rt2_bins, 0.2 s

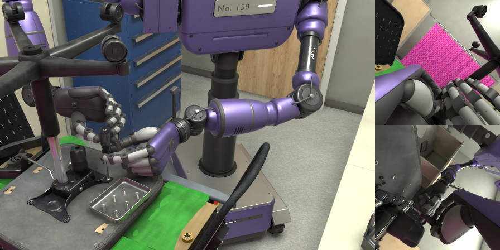R 538 -624 901, 99 13 -4, -13 99 -1, 25, tips 25 60 216, 37 111 220, 7 111 221, -22 104 212, -48 108 191. L 547 -612 841, -16 -98 -13, -99 16 1, 3, tips 22 -64 216, 30 -108 218, 11 -79 110, -18 -75 98, -39 -73 89. Camera 1647 -705 1605, -81 26 -52, 29 96 2

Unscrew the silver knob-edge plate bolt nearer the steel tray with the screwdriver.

0 129 128 128 128 128 140 239 128 128 128 128 128 128 128 128 128 128 128 128 128 128 128 128 128 127 128 128 140 255 128 128 128 128 128 128 128 128 128 128 128 128 128 128 128
